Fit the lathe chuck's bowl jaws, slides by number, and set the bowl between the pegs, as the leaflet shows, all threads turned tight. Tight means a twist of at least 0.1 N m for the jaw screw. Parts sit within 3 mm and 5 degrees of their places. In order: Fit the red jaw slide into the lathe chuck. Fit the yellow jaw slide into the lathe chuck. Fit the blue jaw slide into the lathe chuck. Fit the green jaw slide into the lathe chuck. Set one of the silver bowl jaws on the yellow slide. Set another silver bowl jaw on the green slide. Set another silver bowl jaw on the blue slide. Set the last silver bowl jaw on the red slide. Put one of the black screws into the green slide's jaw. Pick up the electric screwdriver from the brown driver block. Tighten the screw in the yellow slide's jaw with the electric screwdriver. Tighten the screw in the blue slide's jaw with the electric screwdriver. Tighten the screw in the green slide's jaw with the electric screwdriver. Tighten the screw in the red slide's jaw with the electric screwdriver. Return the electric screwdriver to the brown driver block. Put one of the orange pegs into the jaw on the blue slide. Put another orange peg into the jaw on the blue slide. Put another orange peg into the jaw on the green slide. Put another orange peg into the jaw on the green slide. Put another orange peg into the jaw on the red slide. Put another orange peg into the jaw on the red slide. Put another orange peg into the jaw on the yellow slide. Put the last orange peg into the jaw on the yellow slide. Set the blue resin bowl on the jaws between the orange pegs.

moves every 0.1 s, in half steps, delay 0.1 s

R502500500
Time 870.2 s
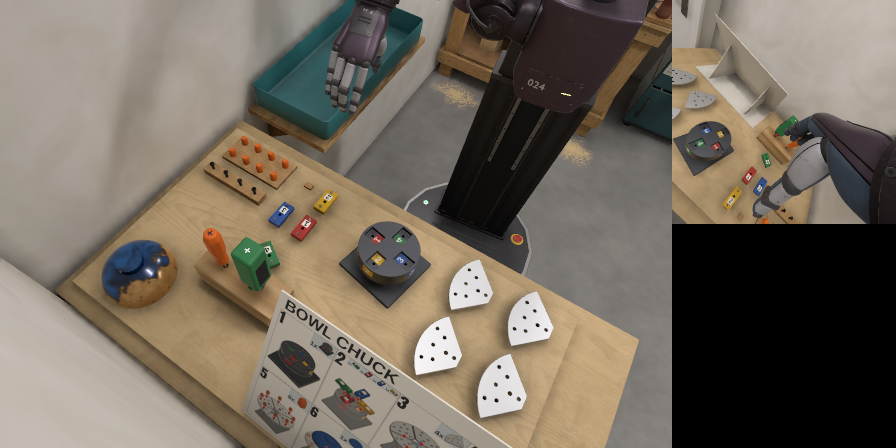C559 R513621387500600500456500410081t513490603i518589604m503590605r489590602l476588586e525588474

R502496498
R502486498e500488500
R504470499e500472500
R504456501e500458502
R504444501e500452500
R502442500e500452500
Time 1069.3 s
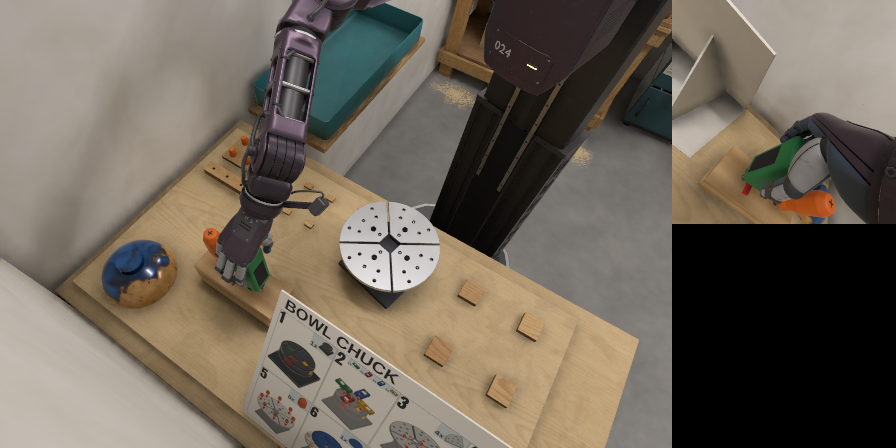C559 R469665331495600504444501417055t512505605i518573605m503573605r489573602l477573592e498597410

hold
R504496501l500501500
R504484501
R502468500
R502452500e499470506
R504442499e501464508
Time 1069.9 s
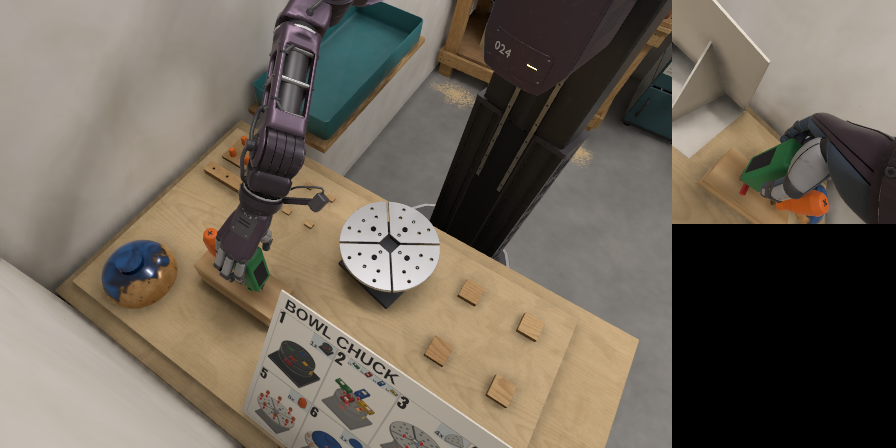C559 R469663331495600504444501417055t512505605i518573606m503573605r489573602l477575592e498596410

R504450499e503466504
R504464501e501478504
R502480500e500490500
Re499498504
hold
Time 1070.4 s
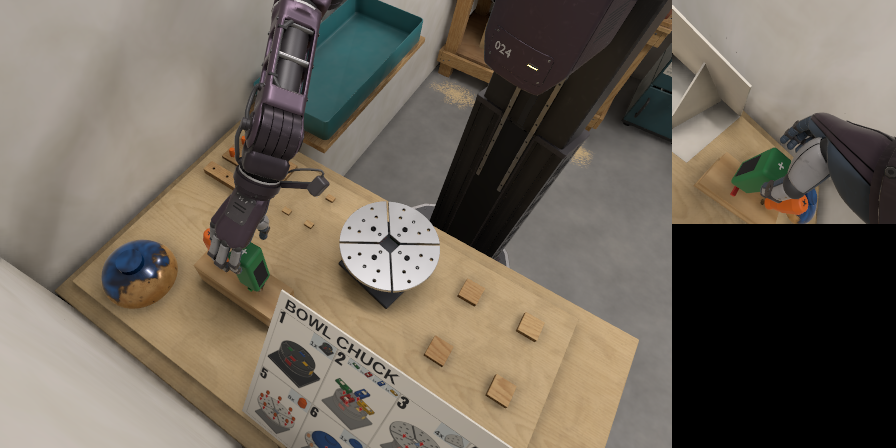C559 R469653331495600504444501417055t512505605i518573606m503573605r489573602l477575592e498589411

R504498501
hold
hold
Rt500497500i501505500m501503500r500494500l500499500
Rt500491500i501511500m501508500r501475491l502484501
Rt500486499i502511500m502513500r502462471l505463489
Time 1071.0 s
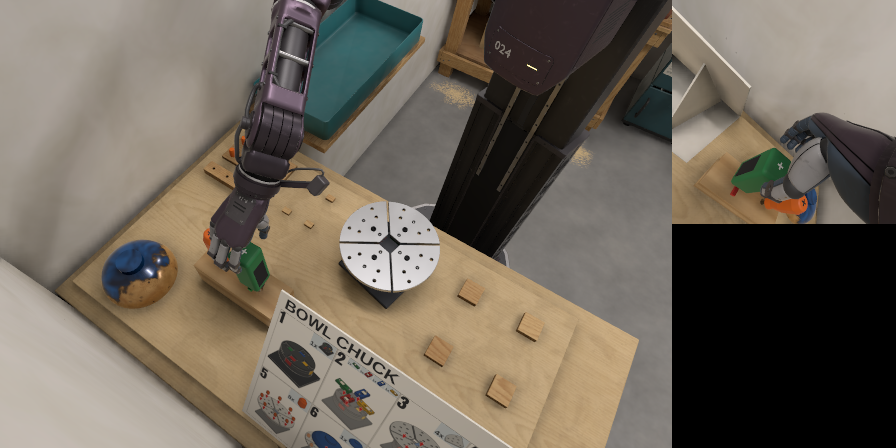C559 R469653331495600504444501417055t512505605i518573606m503573605r489573602l477575592e498589412

Rt501487499i502510499m502513500r502470459l505461469
Ri501506499r501487466l502478461
Rt500497499l500496472
Rl500501489
Rl501500498
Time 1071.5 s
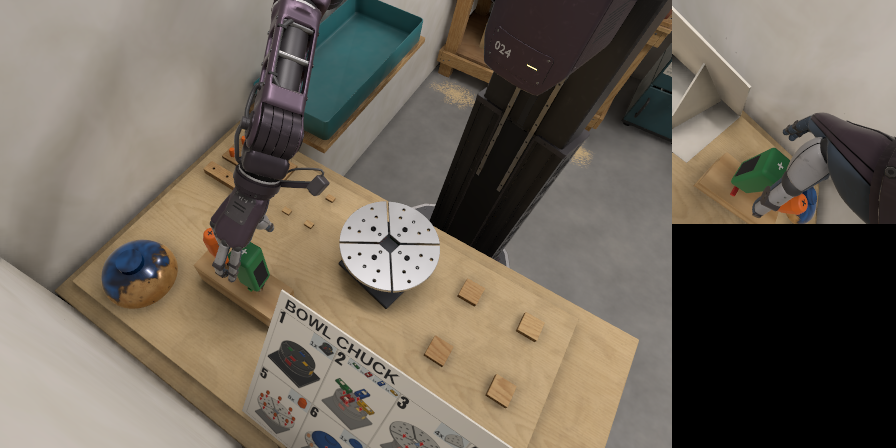C559 R469653331495600504444501417081t513490603i520589604m506589606r491534557l482532555e498589412

Rt500506501i500496501m500497500r500500499l501500498
R499484506500498500500t500517501i500485501m500489499
R494468515500496500500t500516501m500489500
R480466544498488500500t500513500i500489500m500488500
R468484574498482498500t500514500i500489500m500488500
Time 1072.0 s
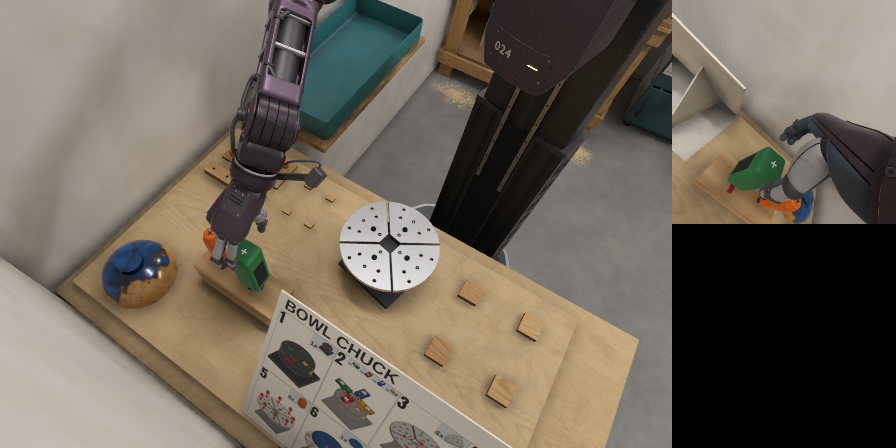C559 R468650332495600504445501416062t513503604i520576606m506580605r491533556l482533551e497588413

R459508599498476498500t500509500i500488500m500488500
R462526606498472498500t500507500i500489500m500488500e460520604
R470542607498472498500t500504500i500495500m500495500e468526603
R478550606500472498500i500497500m500495500
R486558605500474498500t500499500m500499500
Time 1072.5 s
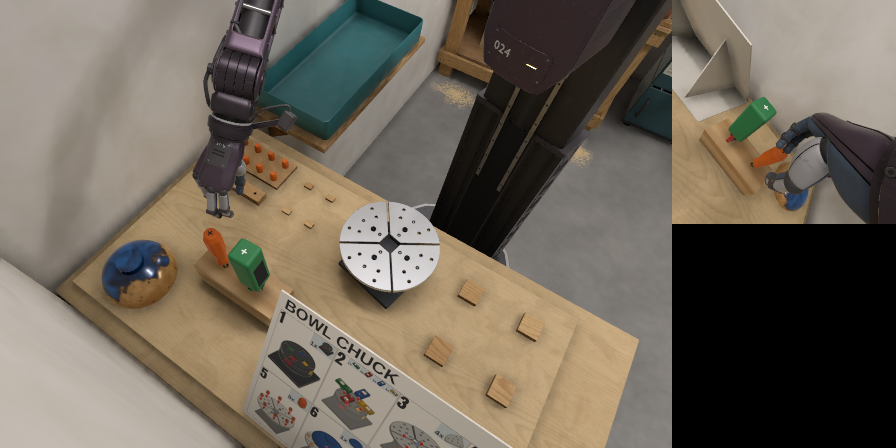C559 R460653353496600501463500407033t513516604i520561606m506563605r491533556l482533551e489590436

R492560604500472498500t500504499i500496499m500496499r500500499l500500499
R499564603500474498500t500501500i500499500m500499500r501500500
R505566601500474498500t500505499i500498499m500497499r500500499
R514570597500474498500t500500501i500501500m499500500r500500501
R518572595500474498500
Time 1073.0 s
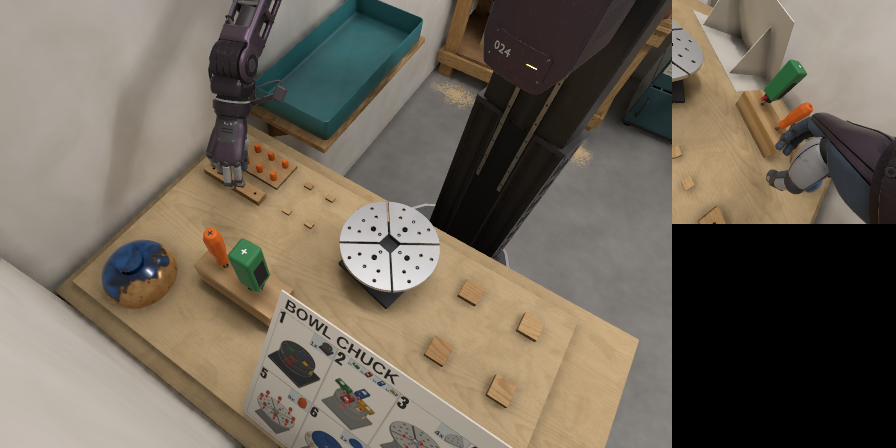C559 R458669381498600500486500401026t513520604i520558605m506559605r492533555l482533550e487601458

R522574592500476498500m500501501
R527576590500478498500
R530578583500480498500e516536546
R531582575500480498500
R524570551500486498500
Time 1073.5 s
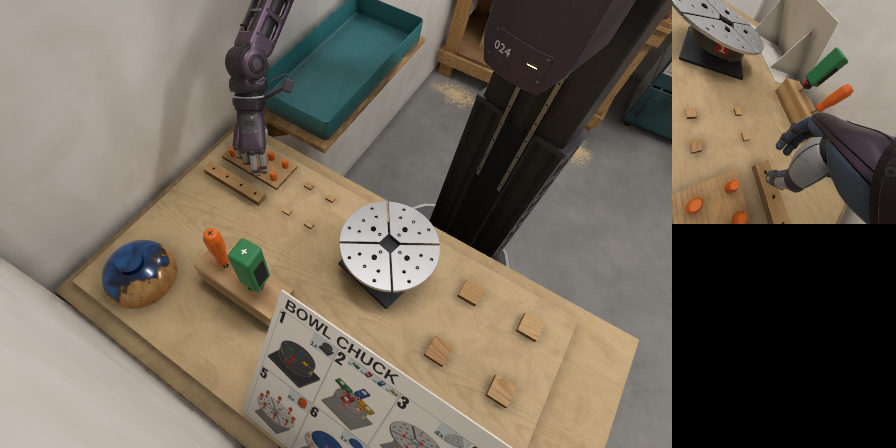C559 R463686401499600500503500400028t513519605i520559605m505560606r492533556l482533550e490611474

R516554530500492498500
R506530513500496500500
R503514504
R502504500
hold
